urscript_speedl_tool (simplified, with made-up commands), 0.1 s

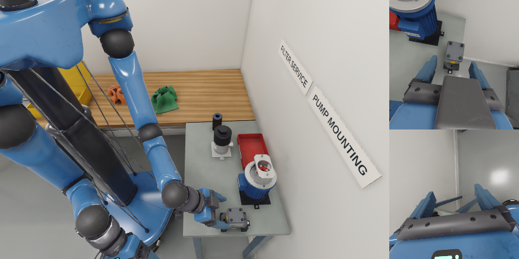R -169 674 50, 48 77 -42, -87 47 -13, 94. L 72 693 220, 67 74 1, 1 0 -100, 80. Base. Camera 836, -3 75 66, 100 4 0

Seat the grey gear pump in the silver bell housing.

right: speedl(in_tool([0.000, 0.000, 0.000, 0.00, 0.00, 0.00]), a=5)
right: rq_move(0)
left: speedl(in_tool([0.000, 0.000, 0.000, 0.00, 0.00, 0.00]), a=5)
left: rq_move(39)
set_base([0.000, 0.000, 0.00])
